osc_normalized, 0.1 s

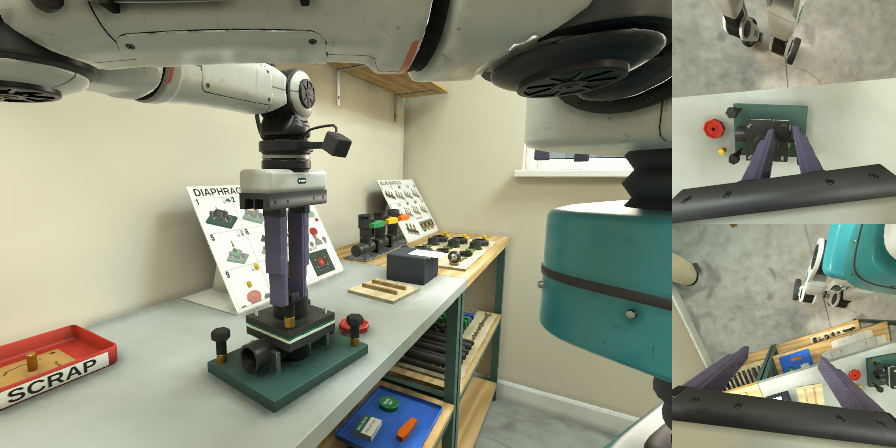R 322 -280 1150, 0 0 -100, 0 100 0, 128. L 380 269 953, 0 0 -100, -50 87 0, 32. Base. Camera -71 461 1113, 85 -51 -13, -51 -86 0

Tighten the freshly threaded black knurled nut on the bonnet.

[0.000, 0.000, 0.000, 0.000, 0.000, 0.000, -1.00, 0.000, 0.000, 0.000, -0.003, 0.003, 0.355, 0.50, 0.000, 0.000, 0.000]
